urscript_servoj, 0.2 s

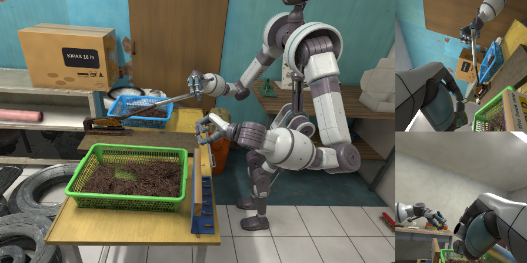R joints 30 20 -28 111 -78 48 140, 531 125 293, -10 87 -48, 37 48 80, 25, tips 22 35 153, 30 80 154, 6 81 154. L joints -2 41 31 113 105 -59 -94, 557 469 274, 76 -16 -63, -19 87 -45, 0, tips 24 -44 133, 28 -67 135, 8 -55 81. Torso joints 535. Base. Camera 634 1310 816, -8 -85 -53, -100 5 8
servoj([0.5232, 0.3445, -0.4899, 1.9439, -1.3607, 0.8343, 2.4353]) # right
rq_move(202) # right
set_thumb([0.022, 0.035, 0.153]) # right
set_index([0.030, 0.080, 0.154]) # right
set_middle([0.006, 0.081, 0.154]) # right
servoj([-0.0283, 0.7193, 0.5482, 1.9710, 1.8380, -1.0311, -1.6491]) # left
rq_move(255) # left
set_thumb([0.024, -0.044, 0.133]) # left
set_index([0.028, -0.067, 0.135]) # left
set_middle([0.008, -0.055, 0.081]) # left
set_torso([0.535])
set_base([0.000, 0.000, 0.0000])

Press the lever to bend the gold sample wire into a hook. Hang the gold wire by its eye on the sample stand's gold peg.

servoj([0.5301, 0.3495, -0.4927, 1.9442, -1.3647, 0.8377, 2.4445]) # right
rq_move(210) # right
set_thumb([0.021, 0.039, 0.152]) # right
servoj([-0.1532, 0.6116, 0.6427, 2.0566, 1.8003, -1.0516, -1.8480]) # left
set_thumb([0.025, -0.046, 0.131]) # left
set_index([0.028, -0.065, 0.133]) # left
